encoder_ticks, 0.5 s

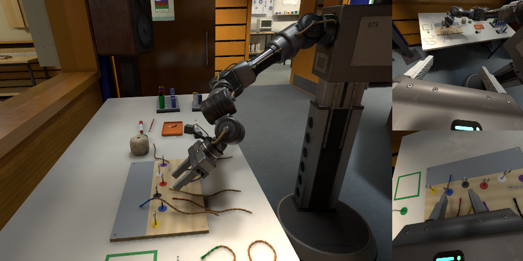R joints 31 56 -22 74 -59 -75 -42, 515 -720 70, 15 -72 -68, -98 -20 -1, 50. L joints 101 32 -74 85 -62 46 -120, 540 59 447, -21 -82 -53, -96 28 -7, 110. Torso joints 766. Camera 1092 -618 492, -91 -7 -42, -6 100 -2
2400,2690,1793,2887,1378,1193,1574,50,3201,2411,1206,3020,1341,2574,686,110,766

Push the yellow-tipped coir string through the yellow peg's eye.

2346,2567,2001,2885,1267,985,1638,50,3201,2411,1206,3020,1342,2574,686,110,767
